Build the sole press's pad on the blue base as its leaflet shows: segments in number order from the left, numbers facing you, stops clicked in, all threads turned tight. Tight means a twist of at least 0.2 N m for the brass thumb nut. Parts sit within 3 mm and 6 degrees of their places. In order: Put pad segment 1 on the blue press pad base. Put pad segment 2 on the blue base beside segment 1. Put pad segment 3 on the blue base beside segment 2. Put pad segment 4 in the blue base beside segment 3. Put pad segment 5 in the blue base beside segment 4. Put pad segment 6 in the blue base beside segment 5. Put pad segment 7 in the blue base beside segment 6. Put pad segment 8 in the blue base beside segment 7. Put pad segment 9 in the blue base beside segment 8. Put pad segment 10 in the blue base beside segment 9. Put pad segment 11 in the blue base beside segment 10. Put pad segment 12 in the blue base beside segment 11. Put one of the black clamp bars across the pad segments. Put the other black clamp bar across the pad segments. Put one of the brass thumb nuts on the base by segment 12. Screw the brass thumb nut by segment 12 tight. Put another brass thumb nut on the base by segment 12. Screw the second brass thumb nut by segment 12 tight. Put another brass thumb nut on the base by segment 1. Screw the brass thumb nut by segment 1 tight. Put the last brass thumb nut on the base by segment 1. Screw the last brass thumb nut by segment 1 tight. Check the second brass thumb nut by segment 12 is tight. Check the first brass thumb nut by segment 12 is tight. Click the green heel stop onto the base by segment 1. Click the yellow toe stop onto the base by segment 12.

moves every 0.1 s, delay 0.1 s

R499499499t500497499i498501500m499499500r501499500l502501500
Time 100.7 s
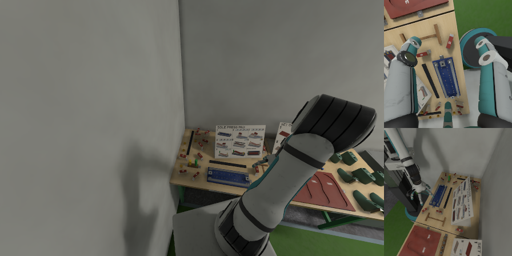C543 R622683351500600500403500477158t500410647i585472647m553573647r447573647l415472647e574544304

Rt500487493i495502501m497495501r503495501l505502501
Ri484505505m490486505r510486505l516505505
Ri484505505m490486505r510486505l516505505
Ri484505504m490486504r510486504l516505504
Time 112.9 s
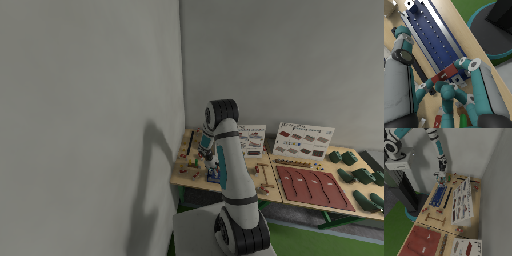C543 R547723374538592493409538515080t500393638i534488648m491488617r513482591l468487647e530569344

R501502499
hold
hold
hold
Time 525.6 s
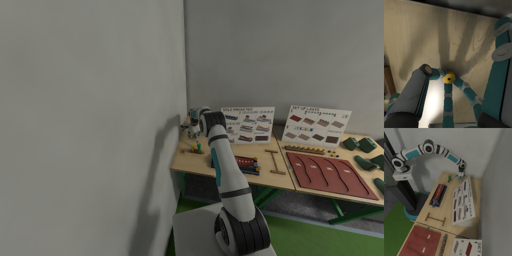C543 R508704440500600500582500557018t500483645i611464630m511515646r492513645l389464630e526590354

R501473499
R502458497
R503449494
R505443491
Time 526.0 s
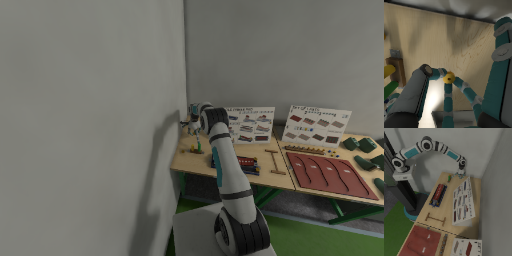C543 R508691439500600500582500557018t500483645i611464630m511515646r492513645l388464630e526583351

R509443485
R513449477
R517458469499501500500
R522471460499502500500
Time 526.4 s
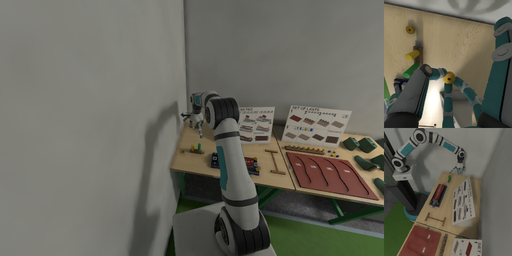C543 R512668432500600501582500557018t500483645i611464630m511515646r492513645l388464630e529566341

R527484454
R530493451500502499500
R533498450499502499500
R537499453499502500500
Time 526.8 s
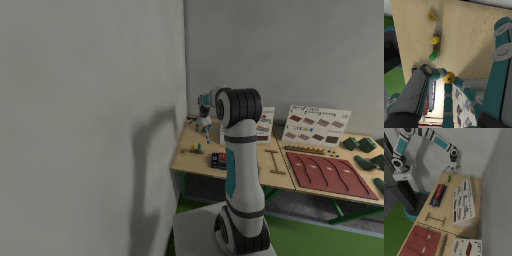C543 R524661412500600501584499555018t500483645i611464630m511515646r492513645l388464630e535550325

R539500459499503500500
R536504469
R532511480499501500500
R526527487500502500500
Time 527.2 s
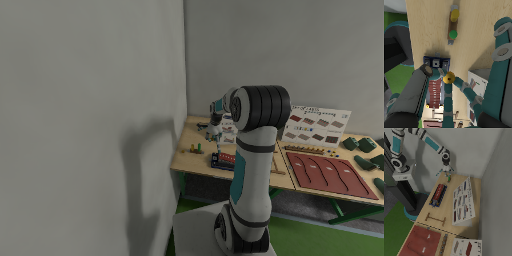C543 R540663396500600500585500552018t500483645i611464630m511515646r492513645l388464630e541542314

R519542490
R512545494500501499500
R506541497500501499500
R502531497500501500500
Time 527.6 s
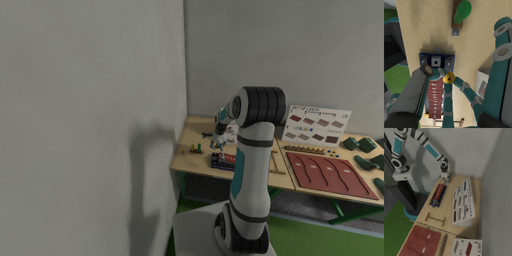C543 R547681393500600500587500550018t500483645i611464630m511515646r492513645l388464630e544545319

R501520498
R501509499
hold
hold
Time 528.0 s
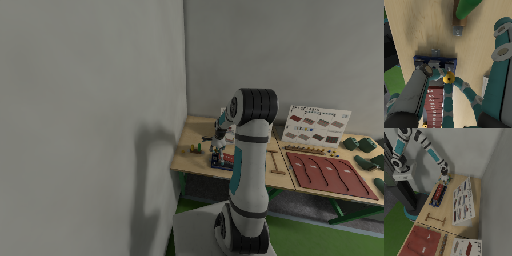C543 R547689393500600500587500550018t500483645i611464630m511515646r492513645l388464630e544549325

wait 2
R501505500
R501510501
R500510500
R500506500
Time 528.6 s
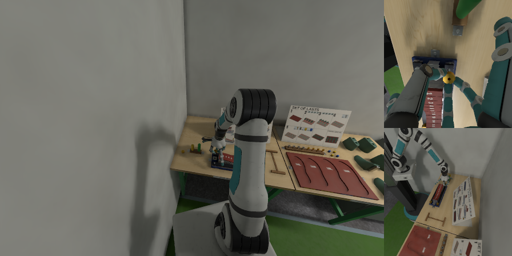C543 R547691393500600500587500550018t500483645i611464630m511515646r492513645l388464630e545551327

R501502499
R501500499
hold
hold
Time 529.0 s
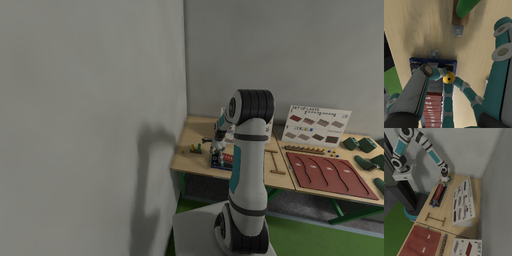C543 R547693393500600500587500550018t500483645i611464630m511515646r492513645l388464630e545552328

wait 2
R500501499
R500504499
R501504499
R501503500
R501503500
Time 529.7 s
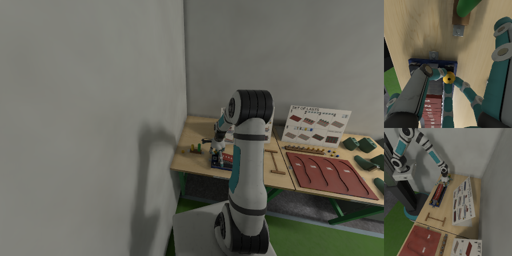C543 R547694393500600500587500550018t500483645i611464630m511515646r492513645l388464630e545552329

R500503499
hold
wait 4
Rt500490499m504506500r496506500
Rt500491498
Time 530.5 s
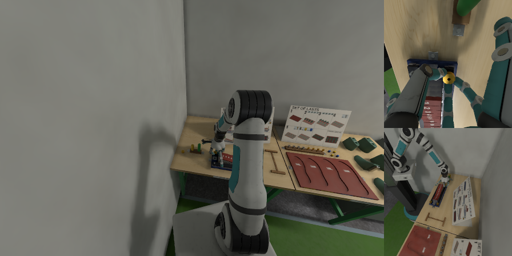C543 R547695393500600500587500550018t500483645i611464630m511515646r492513645l388464630e545553330

Rt500490498
Rt500488500m504506499r496506499
Rt500493502m505507500r495506500
Rt500496503m505506501r493508502
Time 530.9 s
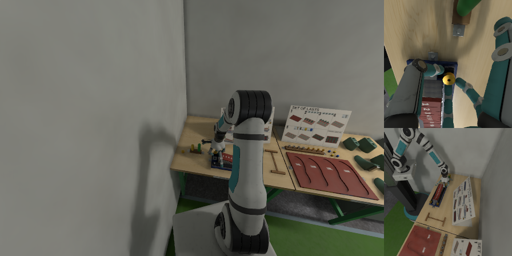C543 R547696393500600500587500550035t500471643i611464630m514521645r488518644l388464630e545553330

hold
hold
hold
R501489499
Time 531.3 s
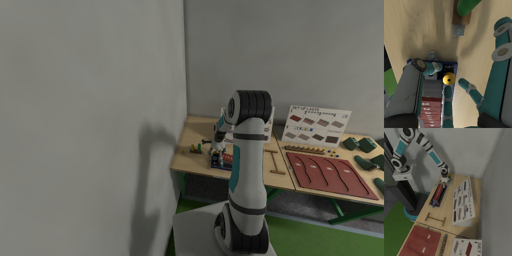C543 R547696393500600500587500550049t500467646i611464630m519526646r481526646l388464630e545553330

R500476499
R499463499
R498455500
R497455500
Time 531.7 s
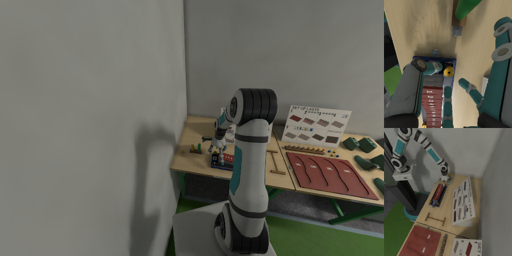C543 R547686393500600500587500550049t500467646i611464630m519526646r481526646l388464630e544548324

R495462500
R491475501
R489489502
R489508502
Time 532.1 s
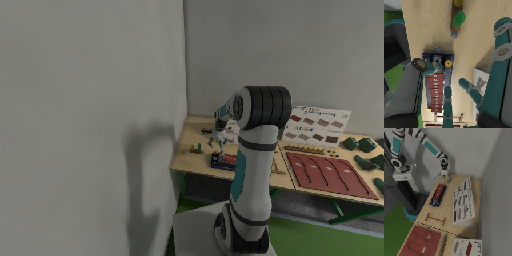C543 R544670394500600500587500550049t500467646i611464630m519526646r481526646l388464630e543543315

R491523501
R494533500
R497535500
R500529499
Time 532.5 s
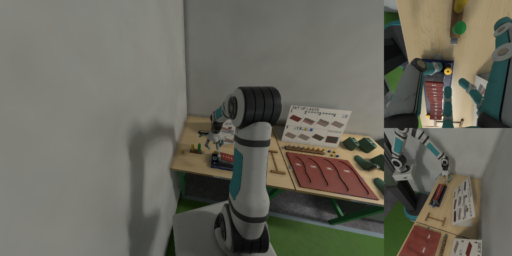C543 R540679395500600500587500550049t500467646i611464630m519526646r481526646l388464630e541546321

R501519499
R501509499
hold
hold
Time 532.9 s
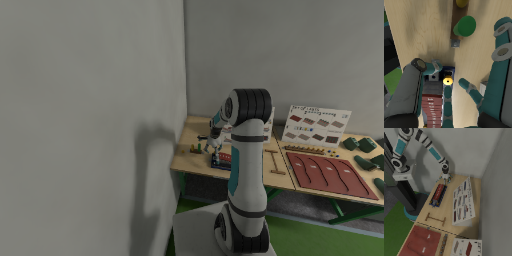C543 R540688394500600500587500550049t500467646i611464630m519526646r481526646l388464630e541550326

Rt500508500m506509500r494508500
Rm510513503r490513503
Rm510513503r490513503
Rm510513502r490513502
Rm510514501r490514501
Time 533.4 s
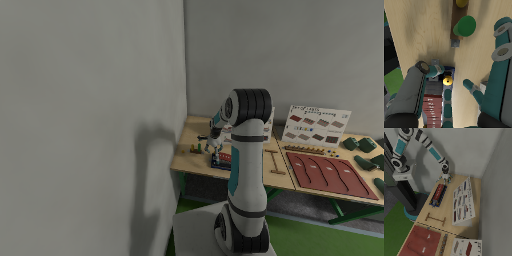C543 R540688395500600500587500550062t500475646i611464630m527537648r473537648l388464630e541550326

Rm510514500r490514500
Rm510514499r490514499
Rm510514498r490514498
Rm510514497r490514497
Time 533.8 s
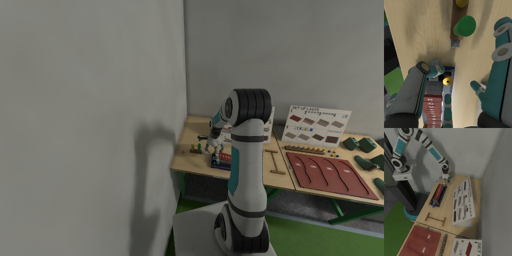C543 R540688395500600500587500550087t500475646i611464630m538552649r462552649l388464630e541550326

Rm510514496r490514496
Rm510514495r490514495
Rm510513494r491514494
R501497498m509513493r491513493
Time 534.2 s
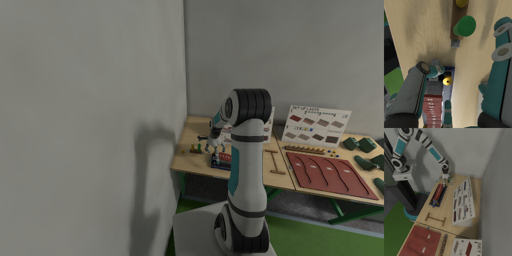C543 R540688395500600500587500550114t500475646i611464630m550569645r450568645l388464630e541550326

R501488496m509513492r491513492
R501479492500502500500m508512492r491512492
R501480486499511499500m506509494
R501486480497521498500m505506496r495506496
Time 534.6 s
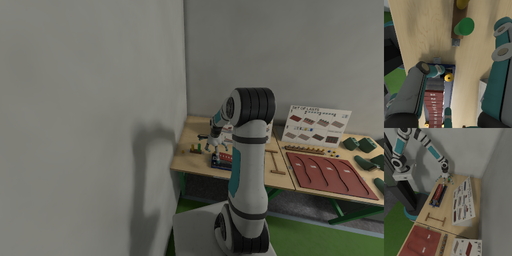C543 R540684393500600500587500549138t500476646i611464630m561584637r439584637l388464630e541547322

R501493480495531496500m504504497r496505497
R501498482494538495500m503504497r497504497
R502499490495539494500t500502499m503504497r497504497
R502499498496538493500m503504497r497504497
